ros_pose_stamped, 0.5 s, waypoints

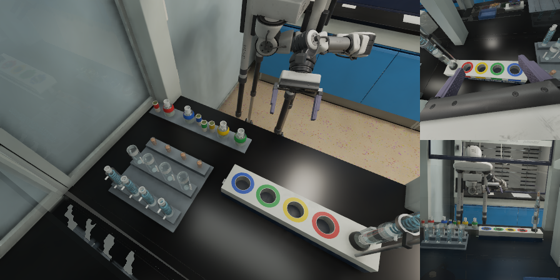R 680 243 375, 83 23 -50, 27 -96 0, 110. Base. Camera 1170 265 862, -47 -32 -82, -51 86 -4
pose: {position: {x: 0.6795, y: 0.2427, z: 0.3751}, orientation: {x: -0.858, y: -0.118, z: -0.496, w: 0.068}}
gripper: {position: 0.1100}
base: {forward: 0.0000, left: 0.0000, turn_left: 0.000}

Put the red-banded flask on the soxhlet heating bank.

pose: {position: {x: 0.6953, y: 0.1500, z: 0.3427}, orientation: {x: -0.868, y: -0.078, z: -0.489, w: 0.044}}
gripper: {position: 0.0572}
